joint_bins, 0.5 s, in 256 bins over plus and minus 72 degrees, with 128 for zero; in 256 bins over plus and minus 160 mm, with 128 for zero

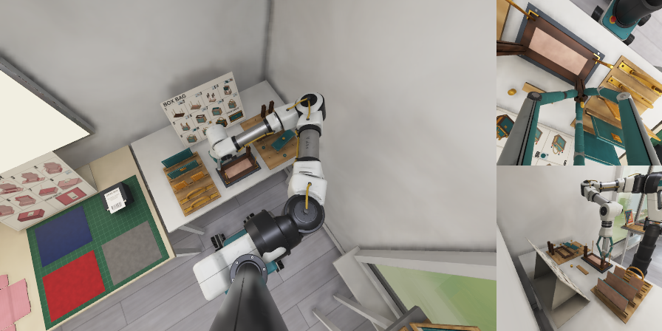R joints 87 45 -111 126 71 -68 -7, 462 -112 114, 5 8 -100, -3 100 8, 16, tips 0 -10 198, 14 9 200, -15 8 200. Torso joints 461. Base. Camera 27 -36 1154, 31 -18 -93, -50 -87 0

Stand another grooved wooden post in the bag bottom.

128 128 128 128 128 128 128 25 128 124 129 137 132 131 120 132 130 128 128 128 128
